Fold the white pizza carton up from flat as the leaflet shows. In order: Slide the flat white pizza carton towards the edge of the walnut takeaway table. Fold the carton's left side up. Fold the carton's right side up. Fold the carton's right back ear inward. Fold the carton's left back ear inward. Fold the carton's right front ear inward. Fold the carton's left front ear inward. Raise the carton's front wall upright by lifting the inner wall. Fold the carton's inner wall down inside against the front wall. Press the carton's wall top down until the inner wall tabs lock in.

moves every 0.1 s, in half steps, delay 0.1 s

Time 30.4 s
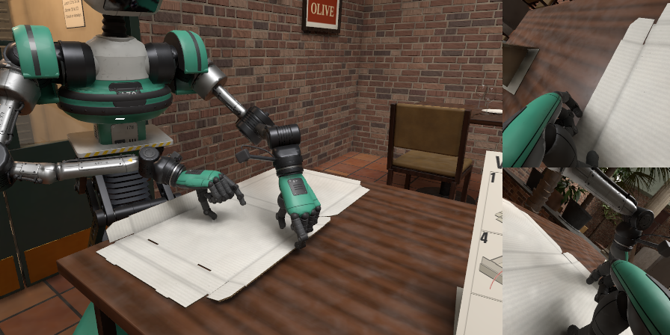C518 R486590452551585490584448484047t516505623i515591625m506544574r490540566l479539559e362555428 L523594423493598518463481591036t515487610i514415612m506456574r490460566l478461559e505551520

R515544488t499486498 L487474507515502506500
R513544489t499488498 L479476514508502503500i503518494
Rt499490499 L470482521
Rt502490500 L465492528i503520494
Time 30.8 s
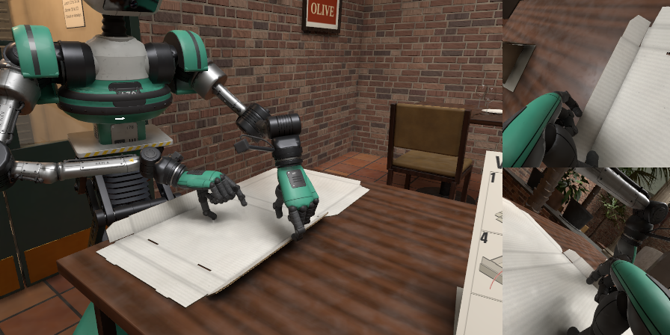C518 R486590452550586491584449484050t516503620i515591625m506544574r490540566l479539559e363554428 L520589425491596526463473589036t515487610i515415610m506456574r490460566l478461559e506549517

Rt502491501 L461504530502504504500
Rt503491501 L461516532i502515497
Rt501490501 L469522529e503510530
Rt501489501 L474526525i501508499
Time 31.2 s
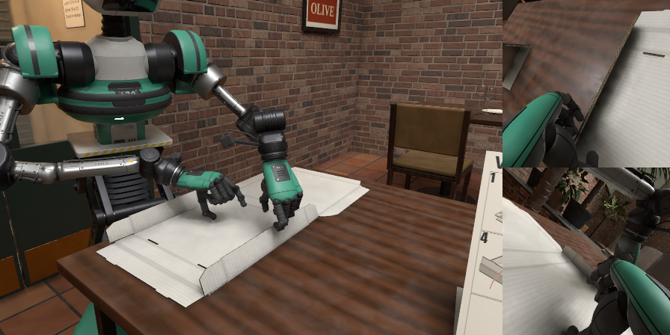C518 R486590451551586491584449484049t518504620i515591625m506544574r490540566l479539559e363555428 L512588430490596525464473589030t515487610i517427607m506456574r490460566l478461559e506551522

R513538493t503490501 L482532520i500502501
Rt503490501 L487536513i499497503
Rt502491501 L497528506i499494504
L502520502i498491504
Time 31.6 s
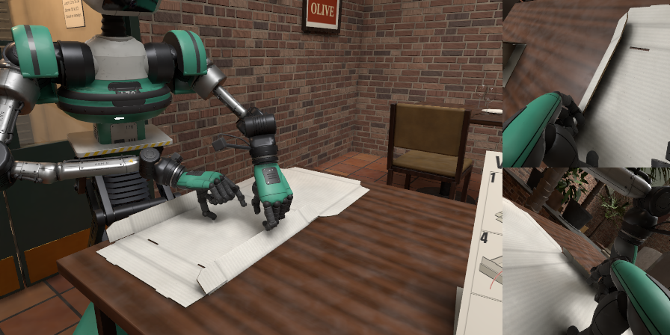C518 R486590452551586490584448484049t518503620i515591625m506544574r490540566l479539559e363555428 L508591434491597524464474590027t515487610i518433605m506456574r490460566l478461559e506553527

L510512497i498488505
R511538493t502492502 L517502490i497485506
R510538495 L526494481i497483506
R506538495 L535492474i497482505
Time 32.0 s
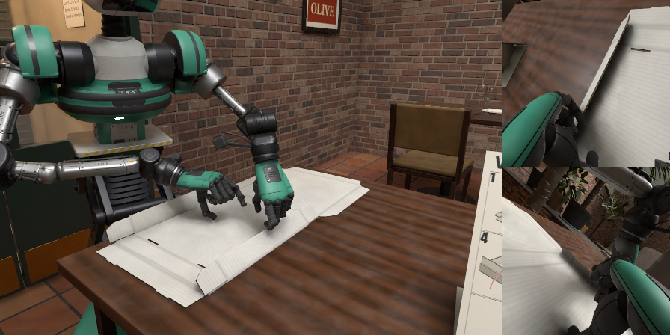C518 R486590452551585490584448484048t517505620i515591625m506544574r490540566l479539559e363555428 L509589433491596525464474590029t515487610i517430608m506456574r490460566l478461559e506553526

R506538497t502491501 L537500474i497481504
R506538499t502489501 L533510474i497481504
R506536499t501488501 L528516477i498483503
R506534497t503487501 L528510479
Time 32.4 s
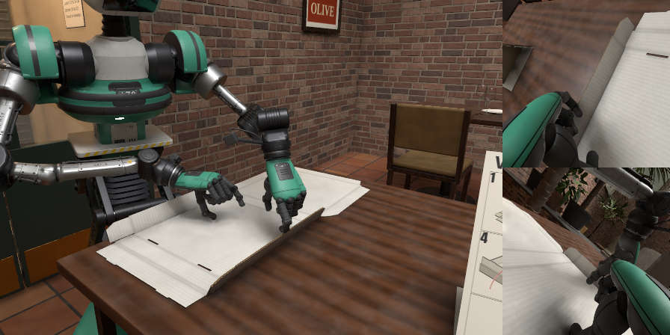C518 R485591453552585490584448484044t514509620i515591625m506544574r490540566l479539559e362556429 L515588429490596526464473589038t515487610i514412612m506456574r490460566l478461559e507550521

Rt502488501 L526500481i500498500
Rt502487501 L524500483i500501499
R508534495t503486501 L519502488i500504499
Rt500485501 Li500506499
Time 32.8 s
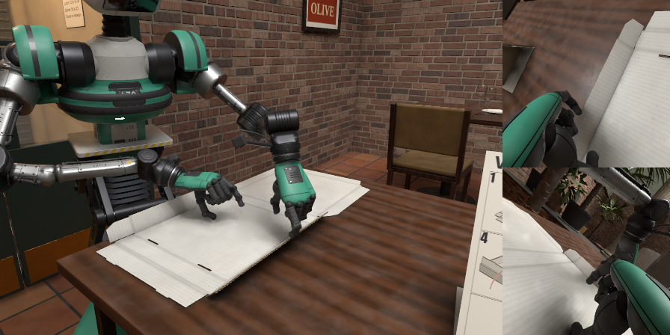C518 R485591453552585490583447484043t514510620i515591625m506544574r490540566l479539559e361556429 L520587425490596526465472589039t515487610i514410612m506456574r490460566l478461559e506548517

Rt503485501 L504504498i501507499
Rt500485501 Li501506499
Rt503484501
Rt499484501 Li501503499
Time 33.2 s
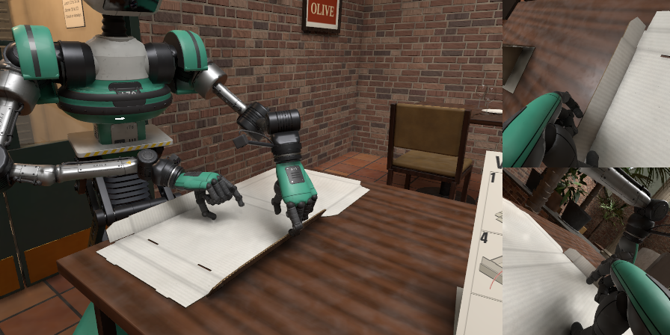C518 R485591453552585490583447484043t514510620i515591625m506544574r490540566l479539559e361556429 L520587425490596526465472589035t515487610i515417611m506456574r490460566l478461559e506548516

Rt503483501 L506506497i500503499
Rt499484500 L510508497
Rt503483500 Li500502500
Rt499483500 L506506495t500500499i500500501
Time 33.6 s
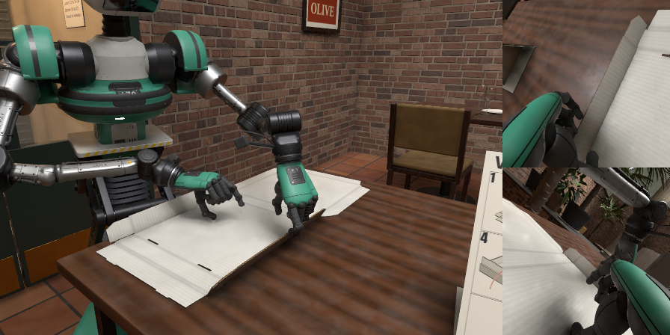C518 R485591453552585490583447484043t513510620i515591625m506544574r490540566l479539559e361556429 L521588425490596526465472589034t515487610i515420610m506456574r490460566l478461559e506548516

Rt504482500
Rt503482501 Li500499500
Rt502483501 L506504497
R508534495t503483500 L511506493
Rt503484500 L517508488498500500500
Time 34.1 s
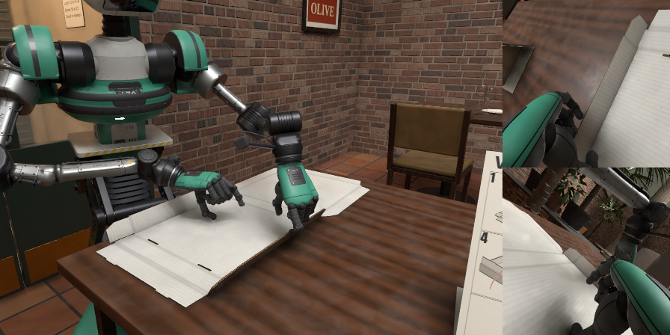C518 R485591453552585490583447484043t514509620i515591625m506544574r490540566l479539559e361556429 L521588425490596526465472589034t515487609i515420610m506456574r490460566l478461559e506548516

R511534493t503483500 L517516488
R513534491t503484500 L510524495
R515534488 L494518505
R515536488t501486500 L484506516502500502500
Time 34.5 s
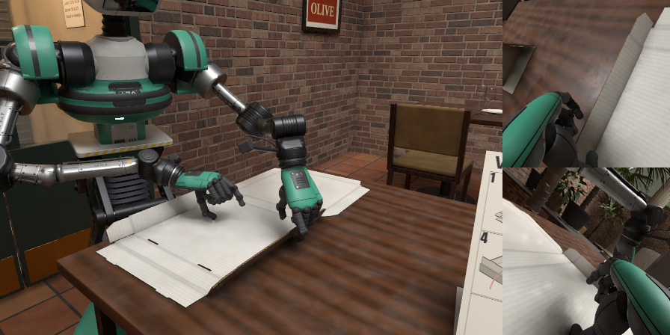C518 R485590453552585490583447484045t514507620i515591625m506544574r490540566l479539559e362556429 L522590423490596525465473589034t515487609i515420610m506456574r490460566l478461559e506548515

R515536488t502487501 L476496521
R515536488t500488501 L472496523
Rt499488501 L470500525
Rt502489501 L468508525
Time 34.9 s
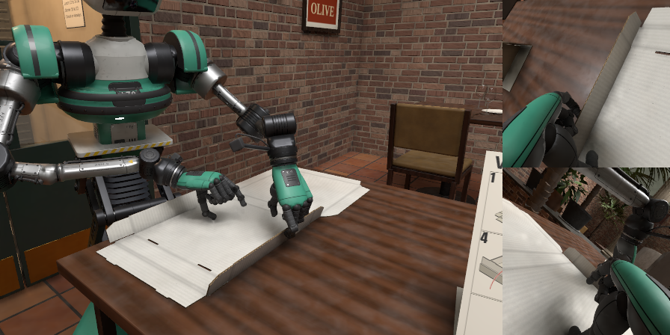C518 R486590452551585490584448484048t515504619i515591625m506544574r490540566l479539559e363555429 L517589427490596526464472589035t515487609i515418610m506456574r490460566l478461559e506550519

Rt500489501 L470518523i500503500
L474526521
R509538491 L478534518i501506500
R505538493t501490502 L483538514
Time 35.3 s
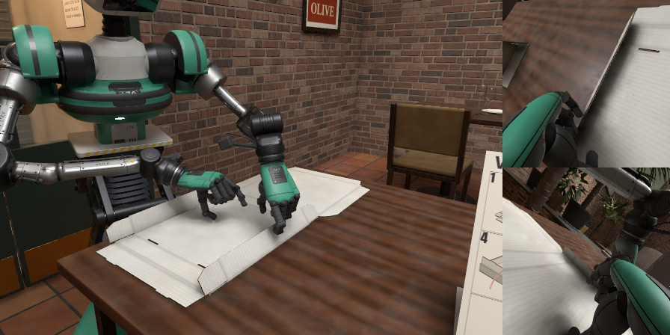C518 R486590452551586491584448484049t516503619i515591625m506544574r490540566l479539559e363555428 L511590432490596525464473589036t515487609i515416610m506456574r490460566l478461559e506552525

R506538495 L487534509i501508501
R506538495t504489502 Li501510502
Rt503489501
Rt503488501 Li501512502
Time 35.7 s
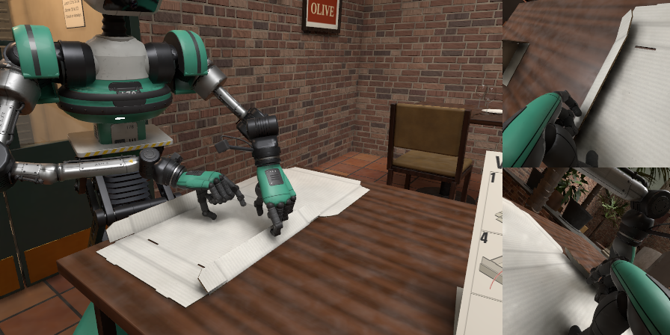C518 R486590452551585490584448484047t515506620i515591625m506544574r490540566l479539559e362555429 L510592433491597523463476589036t515487609i515415609m506456574r490460566l478461559e506554527

Li501512502
R509536493t504487501 Li502513502
Rt500487501 Li502514502
Rt503488501 L485534510
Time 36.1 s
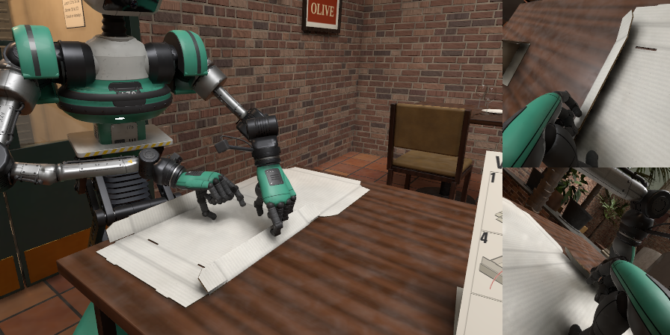C518 R486590452551585490584448484046t515507620i515591625m506544574r490540566l479539559e362556429 L510592433491597522462476589036t515487609i515415609m506456574r490460566l478461559e506554527

Rt502488501 L481538514i502515502
Rt500487501 L480542516i502515502
Rt501487501 L480544516i502516502
Rt504487501 L481544514i502517501
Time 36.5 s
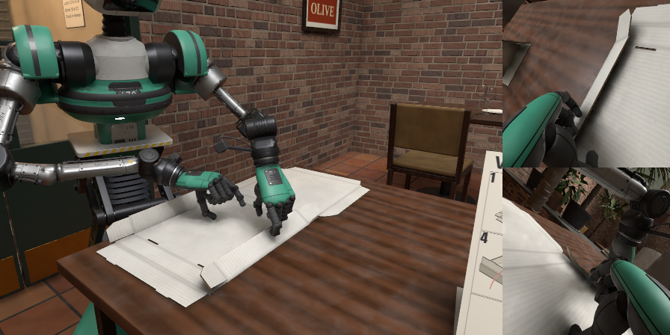C518 R486590452551585490584448484046t515507620i515591625m506544574r490540566l479539559e362556429 L510592433491597521462477590036t515487609i515415610m506456574r490460566l478461559e505554528

Rt503486501 Li503518501
R511536491t502487501 L487532509i503519501
R513536491t503486501 L491520507i503520501
R513536489t503487501 L500508500
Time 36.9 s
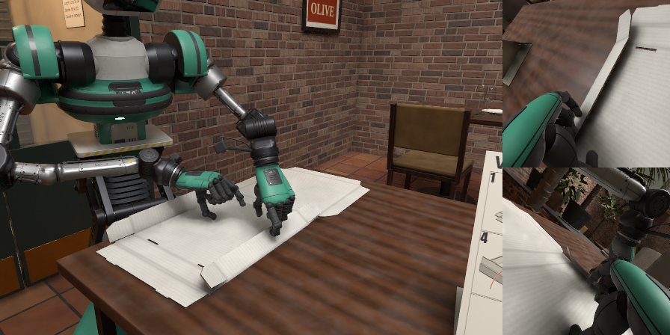C518 R486590452551585490584448484046t515507620i515591625m506544574r490540566l479539559e362556429 L510592433492598520462478590036t515487609i515416610m506456574r490460566l478461559e505554528

L509500493i503520499
L519496488i503518497
R511536493t500488501 L526494483i502511497
R510536495 L528496479504502502500i501503498
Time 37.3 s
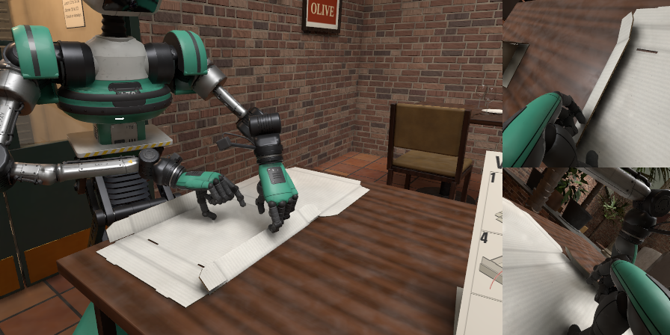C518 R486590452551585490584448484047t516506620i515591625m506544574r490540566l479539559e362556429 L512590432490596525464473589028t515487609i517431611m506456574r490460566l478461559e506552524

R506536497t501488501 L530500479i500498499
R504536498t503487501 L528504481i499494500
R504536498t502487501 L524502481i499492501
R504536498t504485501 L524500479i499492501
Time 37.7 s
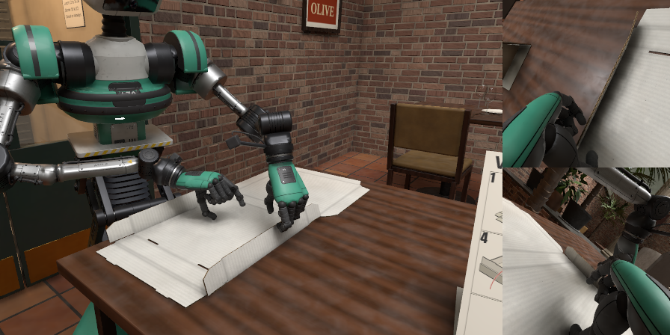C518 R485591453551585490584448484045t514507620i515591625m506544574r490540566l479539559e362556429 L517589428490596527465472589028t515487609i517431609m506456574r490460566l478461559e506550520

R504536500t504484500 L524500481i499493501
R504534498 L519502488i499494500
R506534497t500483500 Li499496500
Rt499483500 L506504497
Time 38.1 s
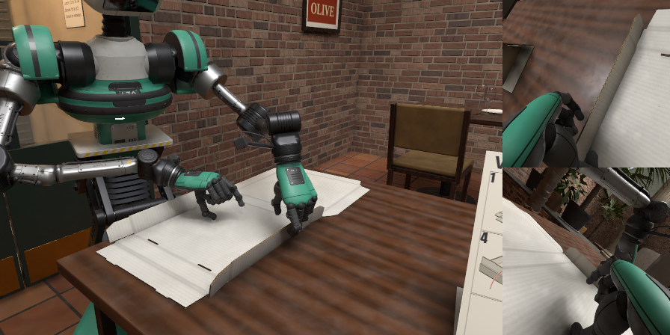C518 R485591453552585490583447484043t514510620i515591625m506544574r490540566l479539559e361556430 L520588425490596527465471589033t515487609i516422610m506456574r490460566l478461559e506548516

Rt502483500
R506532495t499483500 L504502498t500502503i500498503
R506516495t504482501 L502478498488506499500t500506510i500492512
R506496495t505482500 L504454498476514497500t500510514i500488514
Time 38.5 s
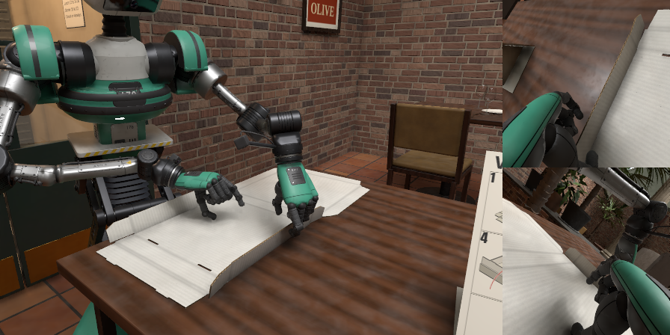C518 R485591453552585490583447484043t513509620i515591625m506544574r490540566l479539559e361557430 L520588425490596526465472589034t515487610i515419611m506456574r490460566l478461559e506548516

R506470495t504483500e501492492 L517448506467518495500t500515511i500485510
R502448500t500486499e504482483 L532456513467518495500t499515505i500485502
R502424496t502499501e507472475 L540466518466518498500t502513501i500489499
R503416490t501508503e511464473 L542474520466520498500t501508500e515498567
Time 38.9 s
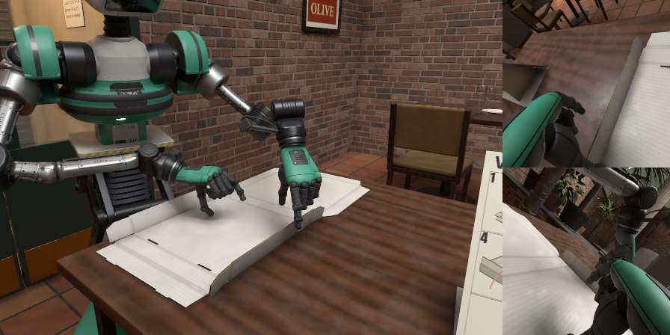C518 R486585452553584489583446483059t516493621i515591625m506544574r490540566l479539559e362555428 L524578425495600507474491596060t515503624i515401625m506456574r490460566l478461559e509549526

R513426468t501510503e513458468 L544482521466520498500t500505499
R524446443t498507502 L544484521465518496500
R530474424 L545488523465518496500
R532496420t498501500 L545488525466518498500
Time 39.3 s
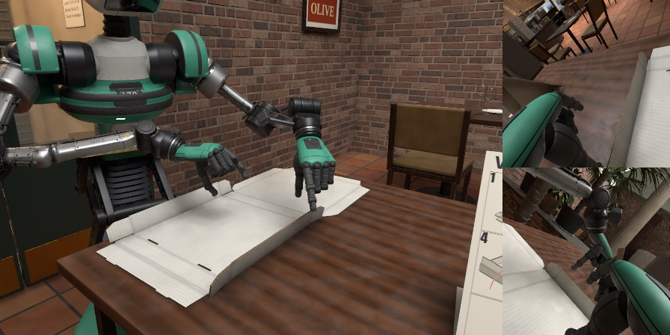C518 R488570446553584489582445483051t517502624i515591625m506544574r490540566l479539559e364547421 L533573428497599483488516598071t516512623i515395624m506456574r490460566l478461559e512549539

R527522431 L547490527466518498500
R519542450 L545490527467518495500
R509552473 L545494527467518495500
R503550492e501518512 L543500526470516497500
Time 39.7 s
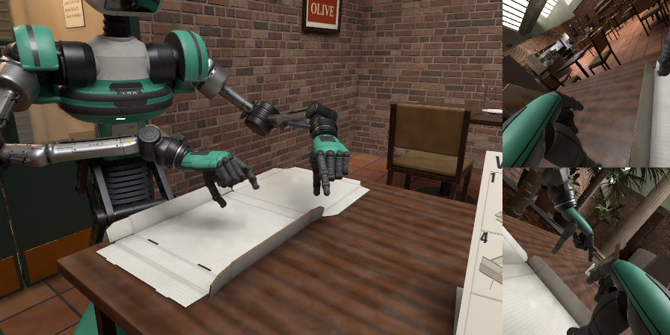C518 R494574432553584489582446483049t515503624i515591625m506544574r490540566l479539559e366544420 L542570433496592460502540592072t515512623i515395624m506456574r490460566l478461559e511550548

R500542500 L532514517482510498500
R500532500 L517524508
R498520500 L506520501498502500500
hold
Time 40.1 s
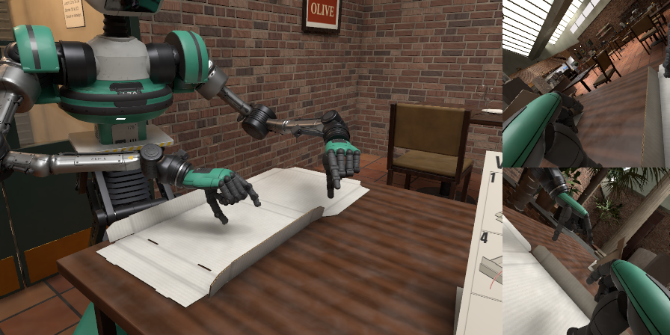C518 R495582431553584489582446483050t515503624i515591625m506544574r490540566l479539559e366547422 L549572436494585448509552585072t515512623i515395624m506456574r490460566l478461559e508553548

hold
hold
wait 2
L498500500
L496496502
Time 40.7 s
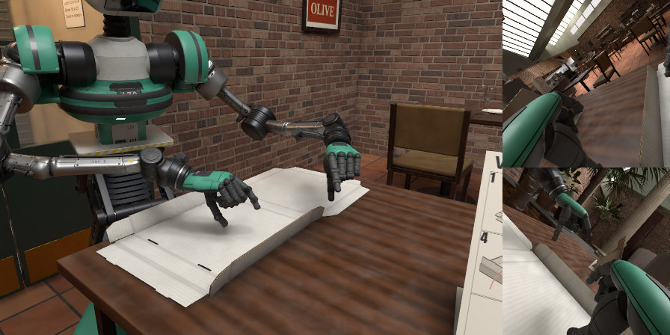C518 R494583431553584489582446483050t515503624i515591625m506544574r490540566l479539559e366548422 L549573436494585447509553584072t515512623i515395624m506456574r490460566l478461559e508554548

L496496502
hold
hold
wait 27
R502510500 L496508500502514500500
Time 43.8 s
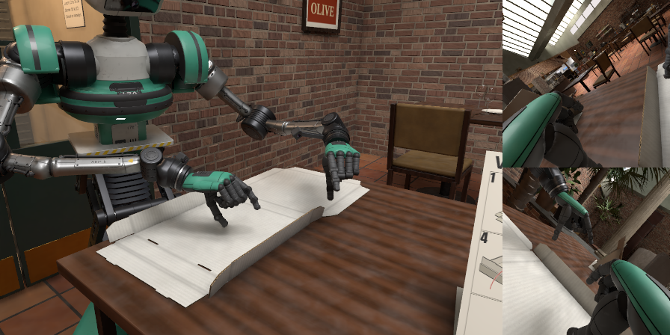C518 R494583431553584489582446483050t515503624i515591625m506544574r490540566l479539559e366548422 L549573436494585447509553584072t515512623i515395624m506456574r490460566l478461559e508554548

R502520498 L492516503502528500500
R502528498 L488518501500536500500
R502526498 L490520501498534500500
R500526500 L494528503500522500500
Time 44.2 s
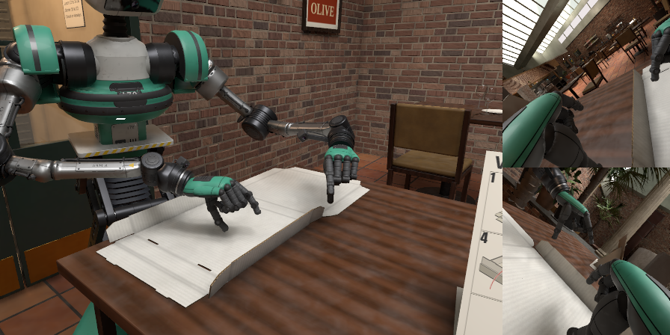C518 R495587431553584489582446483050t515503624i515591625m506544574r490540566l479539559e366550424 L547575437486585450523552582072t515512623i515395624m506456574r490460566l478461559e509553543

R500526500 L492536505500510500500
R498528500 L476532519
R502530500 L459522530
R504530498t501495501 L447512530
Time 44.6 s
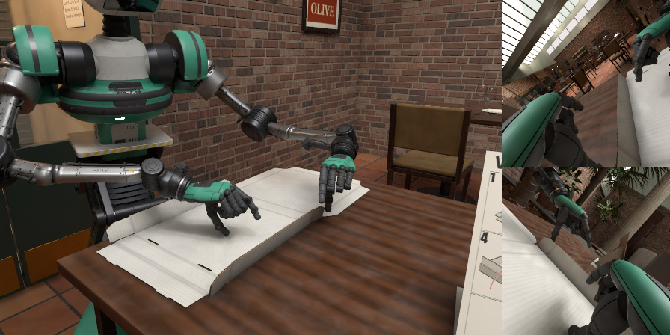C518 R494589431553584489582446483045t514507624i515591625m506544574r490540566l479539559e366551425 L544581438481585451532553579072t515512623i515395624m506456574r490460566l478461559e508554540

Rt502493501 L441506516
Rt503491501 L443502492
Rt503489500 L451498473
Rt504488500 L463498458t502500500
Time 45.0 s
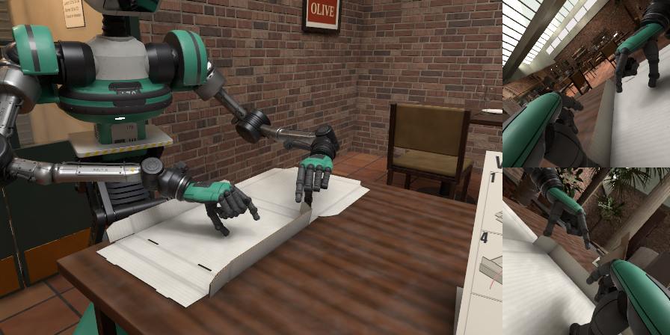C518 R494590431552585489583447483043t513509624i515591625m506544574r490540566l479539559e366551425 L532582442481585451532553579072t514513623i515395624m506456574r490460566l478461559e504558550

Rt504487500 L479498452
Rt504486500 L495500450t502498501
Rt504486499 L505504455
Rt504485498 L509504471t501497501
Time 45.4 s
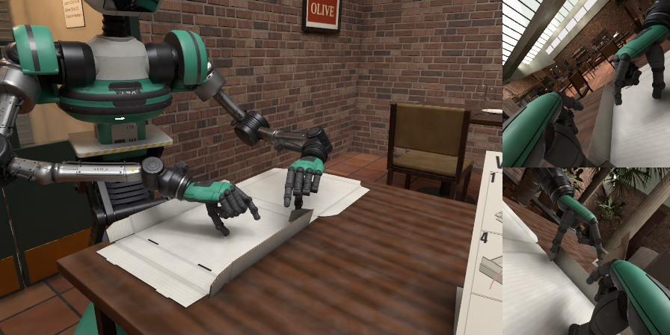C518 R494589431552585489583447484044t514508625i515591625m506544574r490540566l479539559e367550424 L526581434481585451531553579074t516514622i515395624m506456574r490460566l478461559e503559545

Rt505484498 L503502490t500497501
Rt505483498 L495490507e504496520
L486478516t499498500
Rt505482498 L483456512t498499500
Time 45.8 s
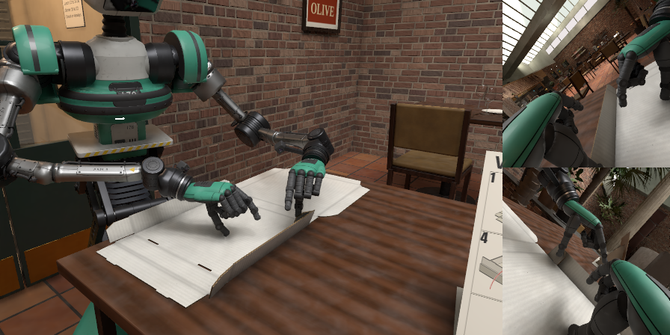C518 R494589431552585489583447484045t514507625i515591625m506544574r490540566l479539559e367550424 L526581431481585451531553579071t517512623i515395624m506456574r490460566l478461559e503558543

Rt505481498 L483442508
Rt505481497 L472450523498506502500t499501500
Rt505480497 L457472549498514504500t500501500
L447490568496518504500t500501500
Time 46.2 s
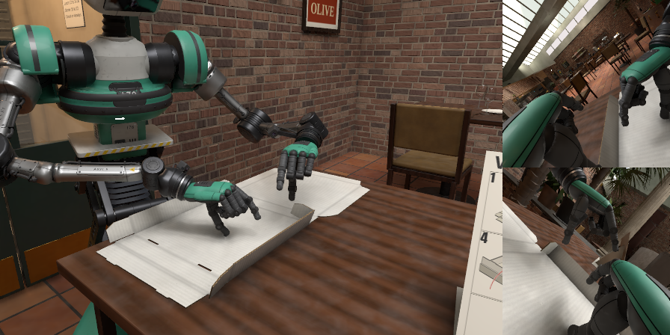C518 R495589431552585489583447484046t515506625i515591625m506544574r490540566l479539559e367550424 L521570435480585451532553578071t515511623i515395624m506456574r490460566l478461559e505556549

R502532500t505480497 L441496575496520504500
L440500579496520504500
Rt506481497 L440500579496520504500
Rt506481496 L440500579496520504500
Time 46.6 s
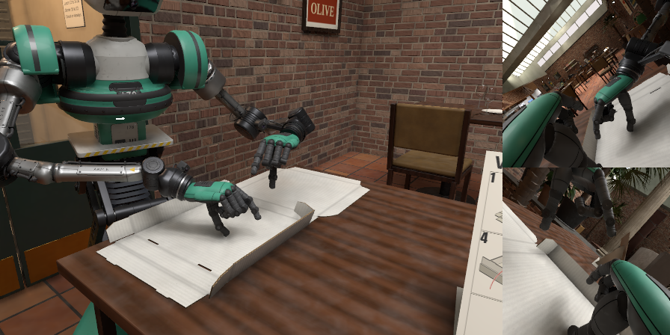C518 R495589431552584489583447484047t515505624i515591625m506544574r490540566l479539559e367550424 L510568448473583451540556573071t515512623i515395624m506456574r490460566l478461559e501557563

Rt506482496 L440500577496520504500e469492564
Rt505482496 L442502579497520506500
Rt502483497 L442502579497520506500
Rt502485498 L440502579496522504500
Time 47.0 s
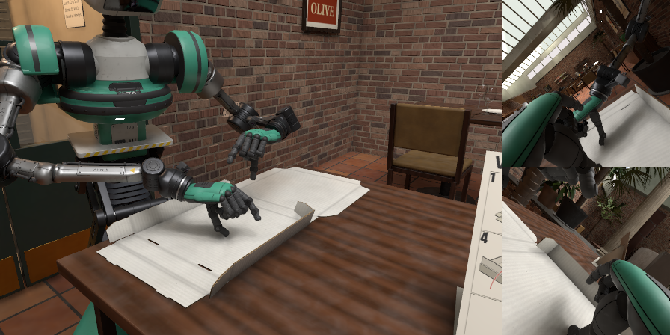C518 R495590430552585489583447484047t516506623i515591625m506544574r490540566l479539559e367550424 L495568466464581453548559565071t515512623i515395624m506456574r490460566l478461559e494556577

Rt498486498 L440504579498522504500
Rt502486498 L442508579498520504500
Rt499486498 L442512579496520504500
Rt503486498 L444520576496518504500e441484546
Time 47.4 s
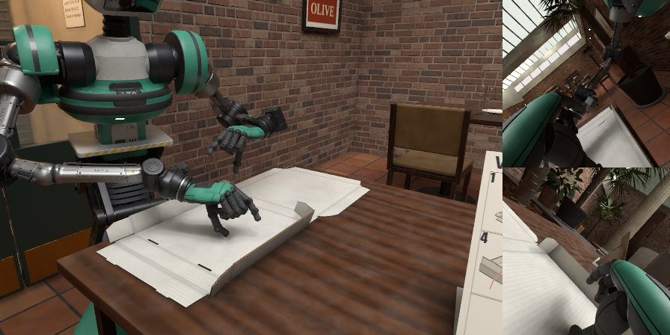C518 R495590431552584489583446484046t514506622i515591625m506544574r490540566l479539559e367551425 L483568481457579456555561557071t515512623i515395624m506456574r490460566l478461559e482555588

L451530570498518504500
Rt503485499 L470548543
Rt504485499 L494560515
L523550486500502502500
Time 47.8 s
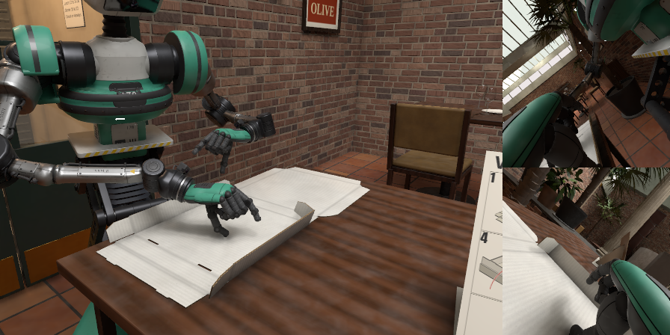C518 R495590431553584489583446484046t513507621i515591625m506544574r490540566l479539559e367551425 L471574497451577460560564549071t515512623i515395624m506456574r490460566l478461559e471552596

Rt502486499 L543528465
Rt504485499 L547512449
Rt500486499 L536504442
L514498438
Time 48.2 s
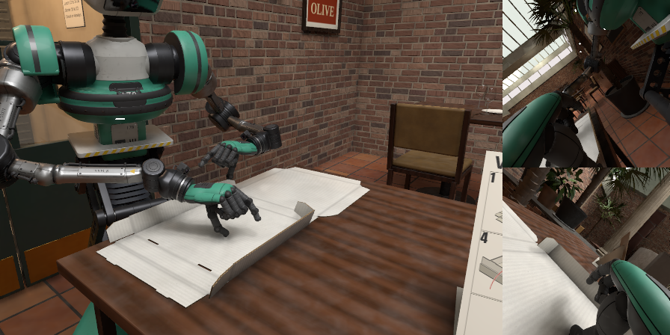C518 R495590431553584489583446484046t513507622i515591625m506544574r490540566l479539559e367551425 L477581492449577460560564548071t516512623i515395624m506456574r490460566l478461559e477556590

L492496441
L475496450t498500500e514510476
Rt505485499 L464496464e503506488
L459498478t498499500
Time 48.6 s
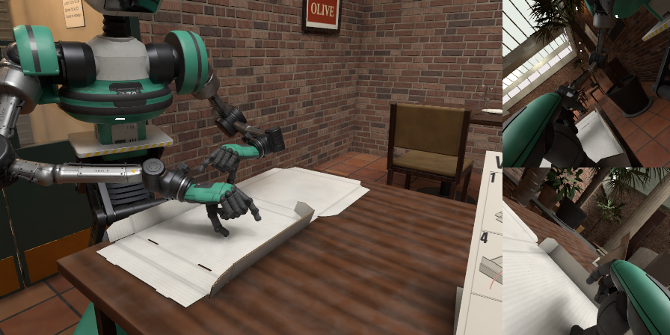C518 R495590431553584489583446484046t512507622i515591625m506544574r490540566l479539559e367551425 L476580480450577461560564548073t516513623i515395624m506456574r490460566l478461559e483559582

Rt503485499 L461502490
Rt500486499 L477504496t500498501
L496500496t500498501
L513490491
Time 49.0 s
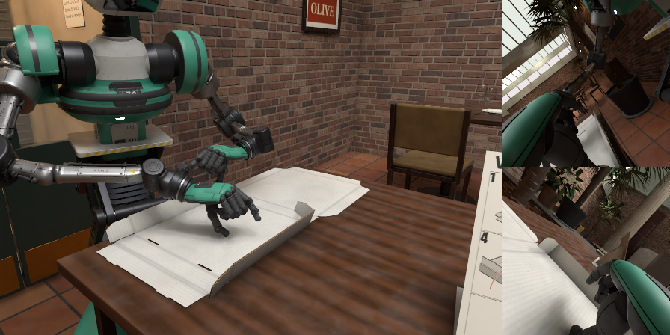C518 R495590431553584489583446484046t513507622i515591625m506544574r490540566l479539559e367551425 L469580477450577460560564548073t513513622i515395624m506456574r490460566l478461559e481560582

L522476484t501498501
L520454480
L510442481t501500500
L505458487
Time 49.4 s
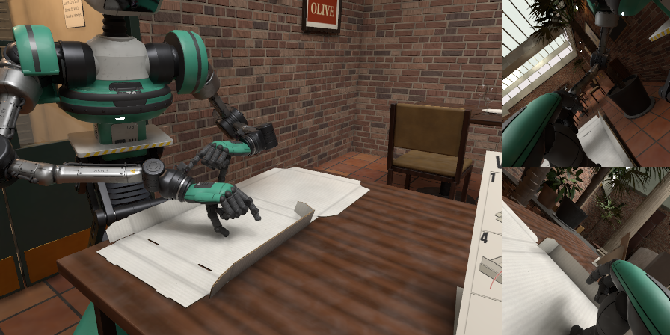C518 R495590431553584489583446484046t512507622i515591625m506544574r490540566l479539559e367551425 L472575475450577460560564548071t514512623i515395624m506456574r490460566l478461559e484560580

L503484494t501501500
hold
hold
hold
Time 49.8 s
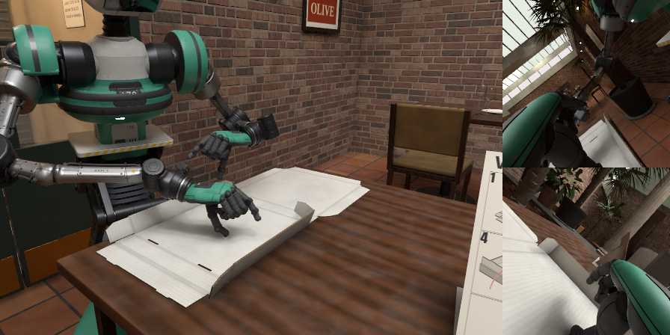C518 R495590431553584489583446484046t512507622i515591625m506544574r490540566l479539559e367551425 L472569474450577460560564548071t515512623i515395624m506456574r490460566l478461559e486560579

hold
L504502496
L506502495
L506502495
